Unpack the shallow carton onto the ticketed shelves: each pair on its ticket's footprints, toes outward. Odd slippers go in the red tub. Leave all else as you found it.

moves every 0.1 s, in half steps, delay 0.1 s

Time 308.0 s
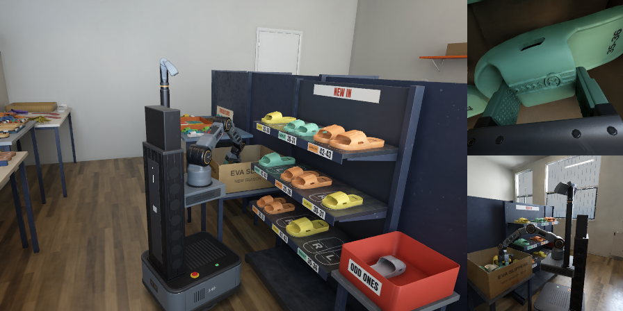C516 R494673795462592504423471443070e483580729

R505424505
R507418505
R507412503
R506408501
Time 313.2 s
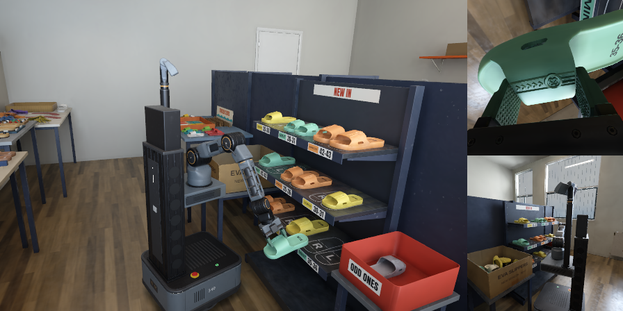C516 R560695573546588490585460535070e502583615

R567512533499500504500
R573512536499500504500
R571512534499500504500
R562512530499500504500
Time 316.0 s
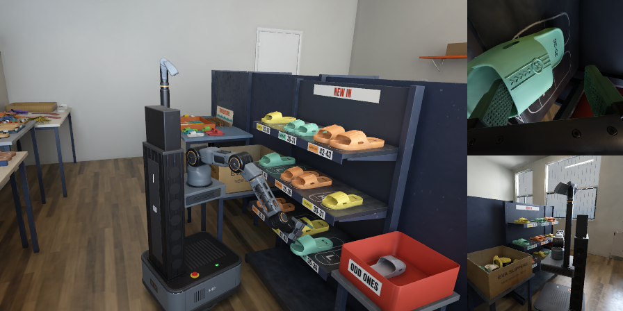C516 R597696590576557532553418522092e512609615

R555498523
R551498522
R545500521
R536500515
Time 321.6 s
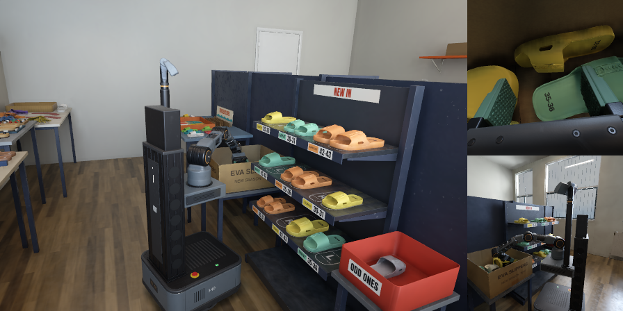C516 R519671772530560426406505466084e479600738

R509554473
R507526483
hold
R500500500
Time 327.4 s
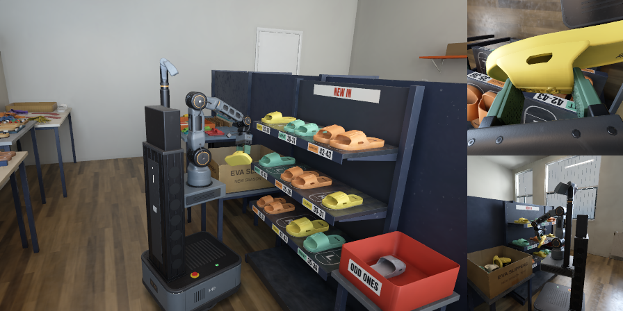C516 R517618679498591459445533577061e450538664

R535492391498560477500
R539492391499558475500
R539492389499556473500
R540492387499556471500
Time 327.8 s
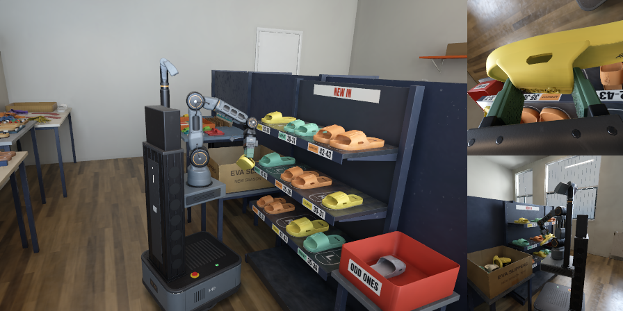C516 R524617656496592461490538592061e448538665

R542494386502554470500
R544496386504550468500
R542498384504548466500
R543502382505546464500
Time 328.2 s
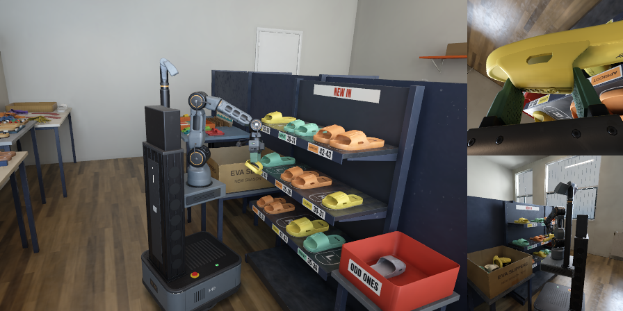C516 R533616632503593464534533588061e453538666

R543506380505544460500
R541510378506544458500
R539512377504544456500
R540516375502544456500
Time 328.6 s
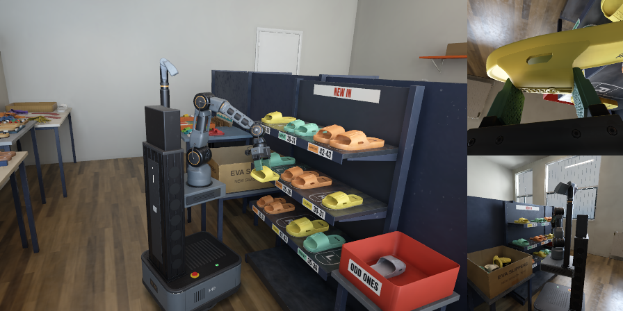C516 R541618607518592465568513572061e462539662

R544518376501542453500
R547524379500540455500
R551528392498536457500
R557530413497530463500
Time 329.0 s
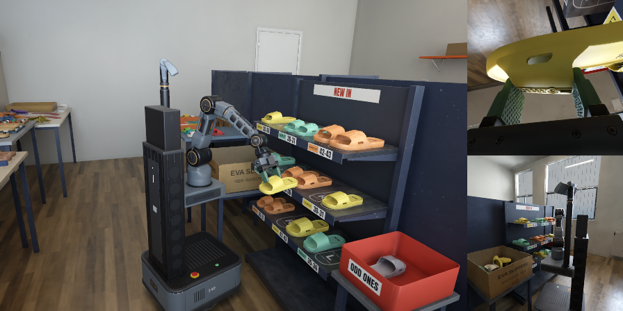C516 R550622582536584458587487548061e472542651

R556526452499518475500
R550520483499508486500
R531512498499504494500
R512506500
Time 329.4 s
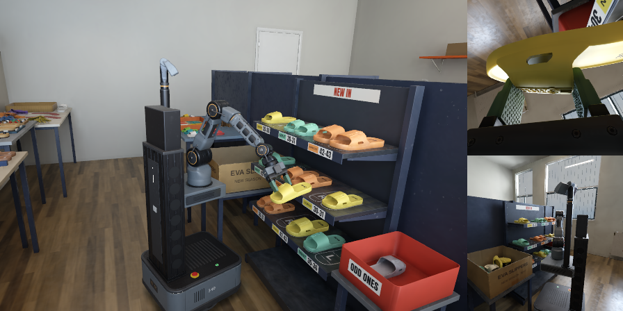C516 R561627573543577452589473537061e481547643

hold
hold
R524504513
R550506526
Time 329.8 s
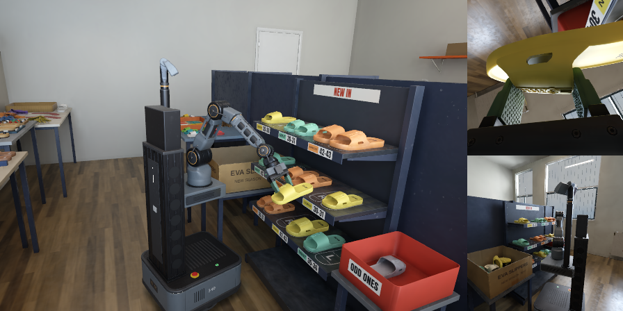C516 R562628573543577452589473537061e483548643

R571512536
R578512541500500498500
R576512541
R566512537
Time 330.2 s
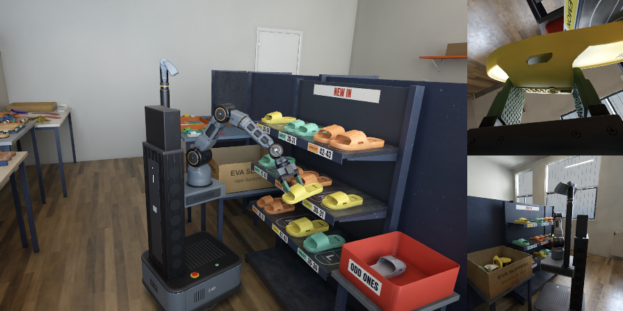C516 R577630581543577452589473536061e490551643

R550514526
R537514517
R524512511
R515508507500498500522
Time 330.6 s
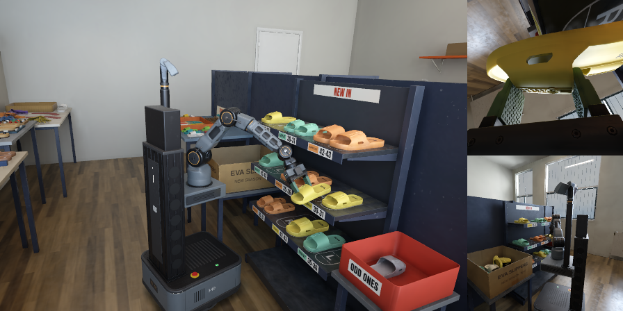C516 R587633586543577452589473537061e498556644

R507504503
hold
hold
hold
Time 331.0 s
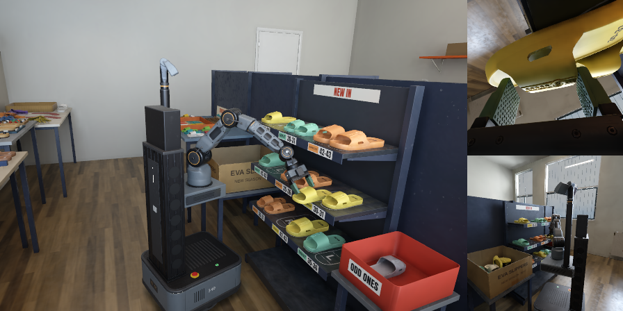C516 R589634587544577453589473537079e500557643

hold
hold
R500498500506498499500
R502498502513492496500
R502494502519488495500
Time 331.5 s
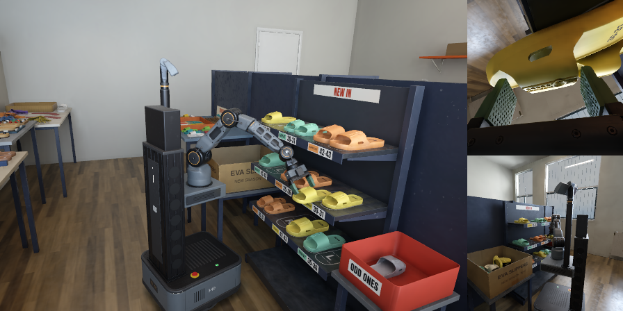C516 R589634587544577454588472537083e499557643

R502492502523486494500
R502490502530484491500
R502490502534482490500
R504488503539478485500
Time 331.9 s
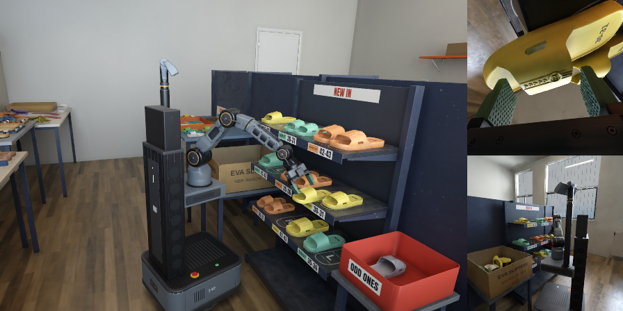C516 R589632587551581473583461540083e497557640

R504486503546476480500
R504484501552476473500
R504486499553478467500
R507488497545484468500
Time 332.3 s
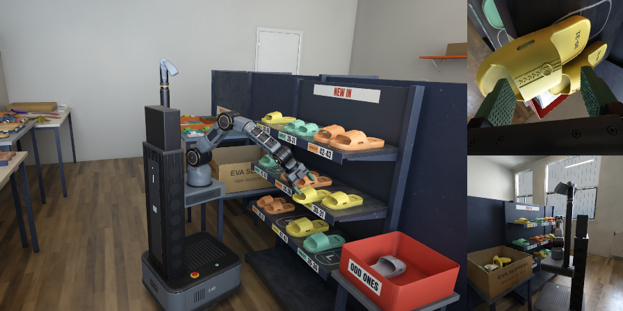C516 R590629588564576509570437535083e496560632

R513492498532488471500
R531496510517494483500
R549500521
R558500527
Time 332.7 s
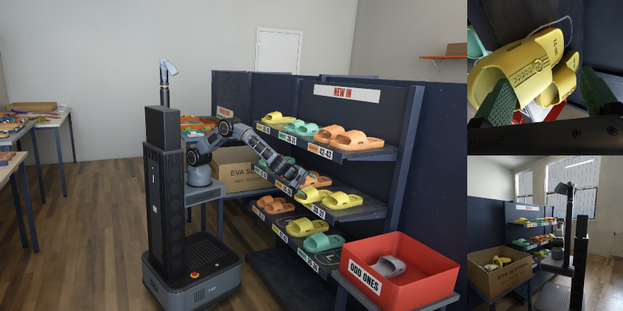C516 R593627587576557532553418523083e498567625

R556500525
R554500524
R552498524
R545500519
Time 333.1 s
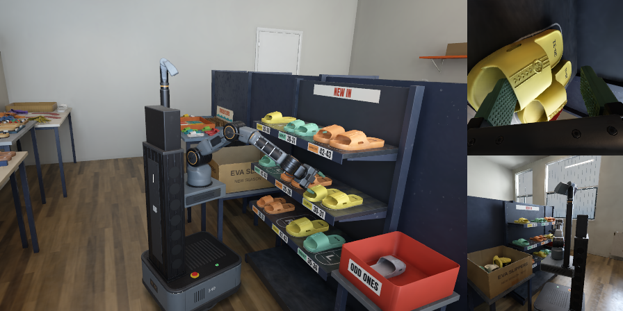C516 R606627593575557532553418522083e505572626

R532500512
R517500505
R506498503
hold
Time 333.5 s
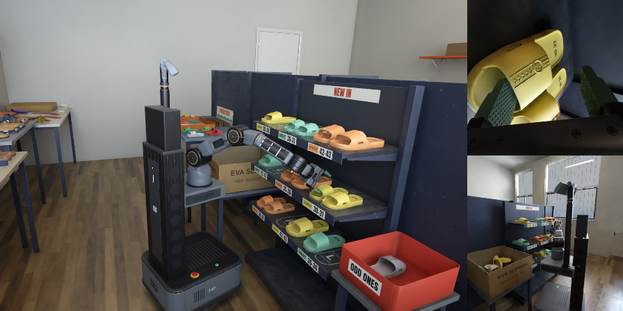C516 R613628596575557532553418522083e509576627

hold
R478494490
R453486479
R434480473500500502500
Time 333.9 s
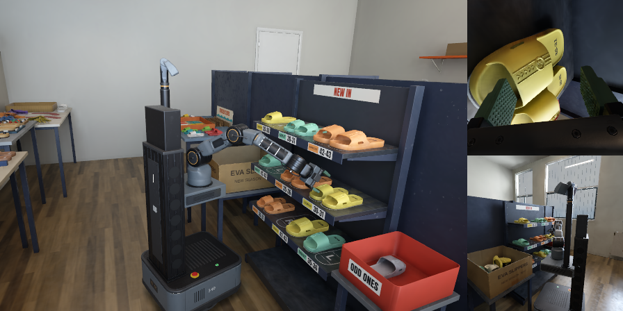C516 R610627595576557532553418522083e508575627

R422480479501498506500
R404482500503496517500
R391486526505494527509
R392492557507494540500
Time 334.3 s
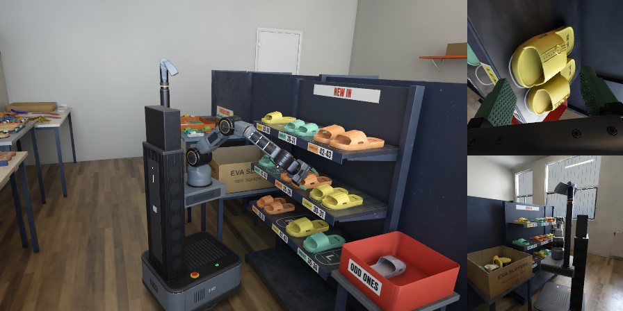C516 R591623593570563534559422522083e498565628

R399500581505494548500
R411506597499494551500
R419508607495496550500
R424506612491498547500
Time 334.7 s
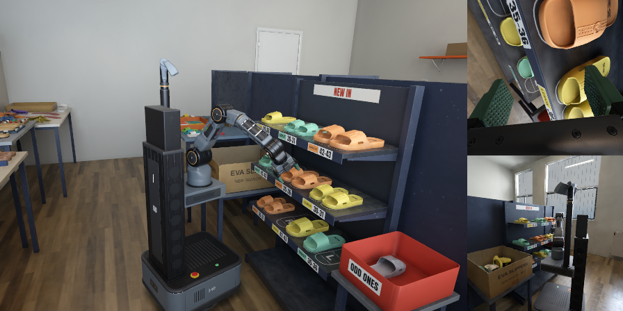C516 R571623610545581537580445524092e488552638

R430504613486498540500
R433504616485498534500
R437502618487498526500
R439502621488496520500
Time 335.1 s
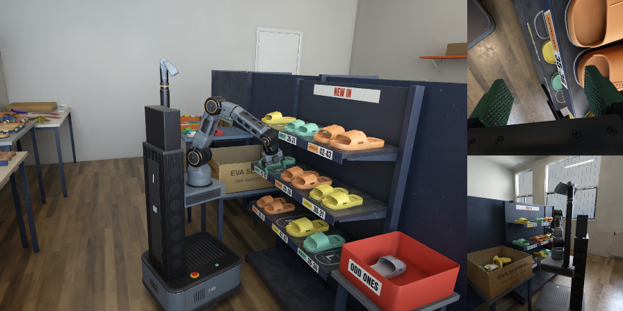C516 R556624635521593529591471528092e478543653

R439502621489496516500
R439502619492496513500
R439500619494496509500
R439500619495494507500
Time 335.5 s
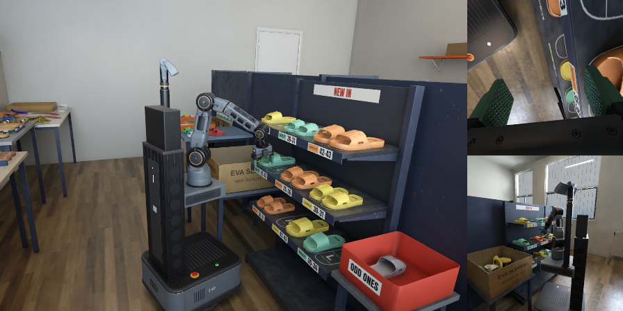C516 R542624660510597522593483533092e464539664

R437502616497494506500
R440502615497494504500
R442502615497494504500
R444502616498492502500
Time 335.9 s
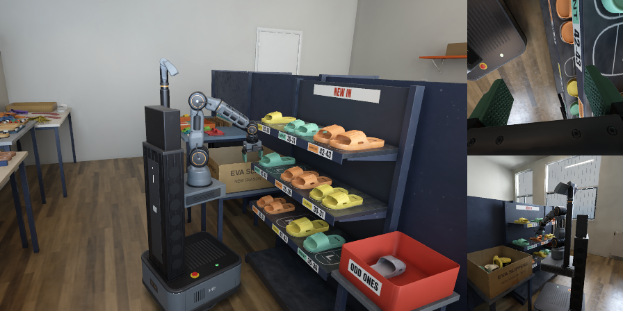C516 R529624685506598518592487537092e452538666

R448502614500492502500
R454504615500492500500
R459506619500492498500
R461510621501494496500
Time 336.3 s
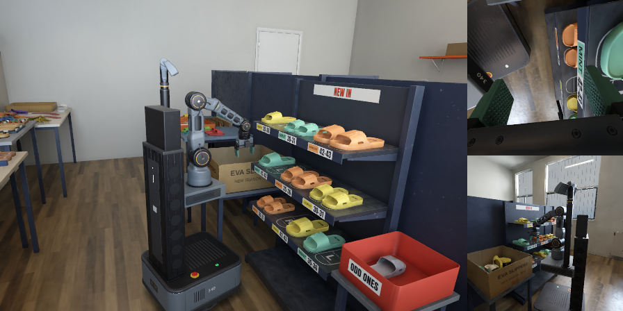C516 R518625709505599517590489543092e449538664

R463514623501496494500
R464520626501496494500
R463526623499498494500
R459538621498500491500
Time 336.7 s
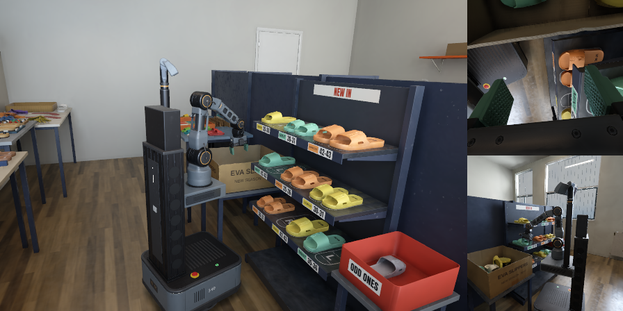C516 R510629734508598516588485546092e457538669

R456552614498500491500
R454572601496500491500
R458590584496500489500
R462608560498500491500
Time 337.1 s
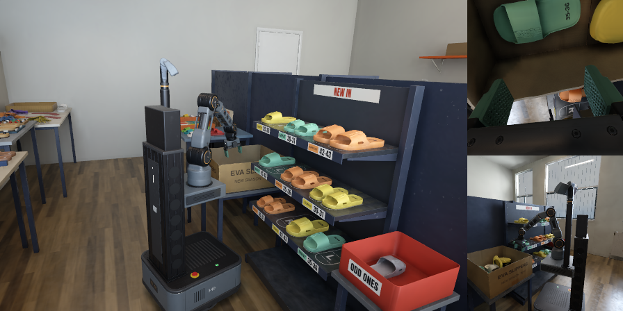C516 R501642756515598511587481546092e464542686

R469620537499500494500
R474618518
R479608504500498500500
R488588498
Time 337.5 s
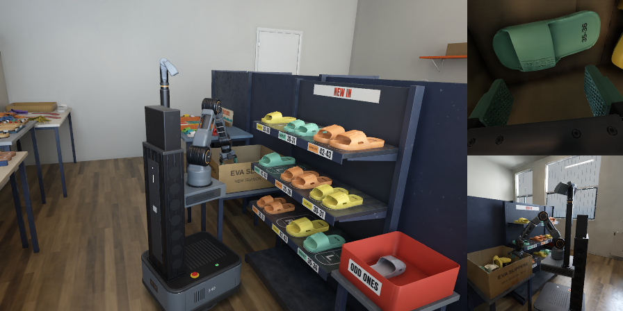C516 R495666762519598510586478546092e468550705

R496564499
R500534502
hold
hold
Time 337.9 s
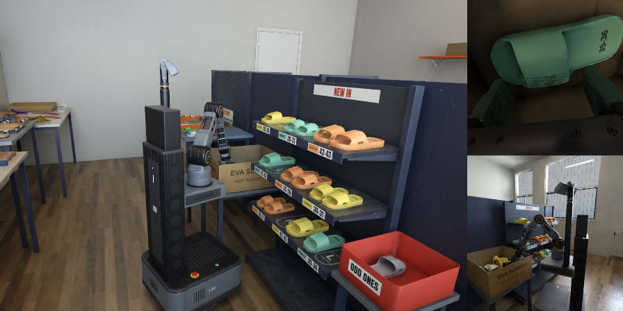C516 R495678762519598510586479547092e470557714

hold
R504520503500498502500
R505538505
R507542505
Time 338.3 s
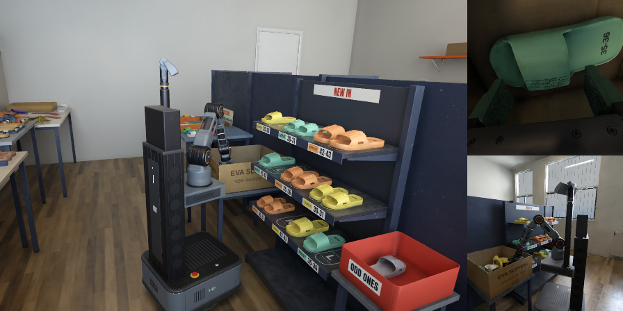C516 R495680763518598510586480548092e471558715

R506536503
R506530501
R506524503
R504514501
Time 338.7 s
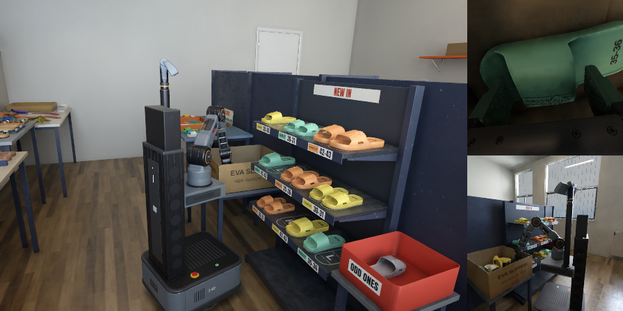C516 R496688763518598510586480548092e473564721

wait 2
R498500500500500500460
R500500500500500500460
R500500500500500500460
hold
